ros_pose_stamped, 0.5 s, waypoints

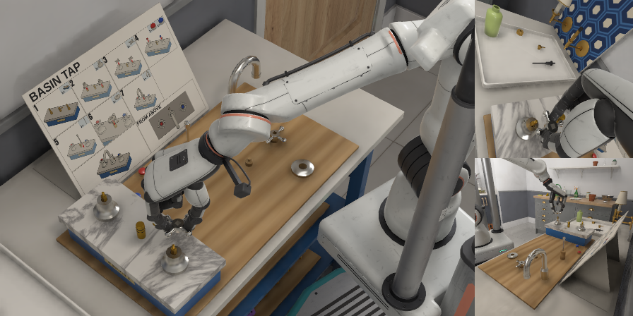R 238 509 195, 0 -2 -100, 51 86 -2, 8, tips 21 45 176, 22 86 178, 9 64 89, -14 61 80, -31 60 72. Camera -523 920 1352, 54 -39 -75, -58 -82 1
pose: {position: {x: 0.2376, y: 0.5091, z: 0.1951}, orientation: {x: 0.264, y: 0.964, z: -0.010, w: 0.001}}
gripper: {position: 0.0083}
thumb: {thumb_x: 0.0214, thumb_y: 0.0451, thumb_z: 0.1760}
index: {index_x: 0.0221, index_y: 0.0855, index_z: 0.1780}
middle: {middle_x: 0.0093, middle_y: 0.0640, middle_z: 0.0894}
ring: {ring_x: -0.0141, ring_y: 0.0613, ring_z: 0.0796}
little: {little_x: -0.0314, little_y: 0.0597, little_z: 0.0722}

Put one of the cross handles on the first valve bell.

pose: {position: {x: 0.2256, y: 0.5302, z: 0.1805}, orientation: {x: 0.263, y: 0.965, z: -0.005, w: -0.003}}
gripper: {position: 0.0000}
thumb: {thumb_x: 0.0229, thumb_y: 0.0580, thumb_z: 0.1722}
index: {index_x: 0.0242, index_y: 0.0721, index_z: 0.1738}
middle: {middle_x: 0.0092, middle_y: 0.0641, middle_z: 0.0894}
ring: {ring_x: -0.0143, ring_y: 0.0616, ring_z: 0.0794}
little: {little_x: -0.0309, little_y: 0.0597, little_z: 0.0721}
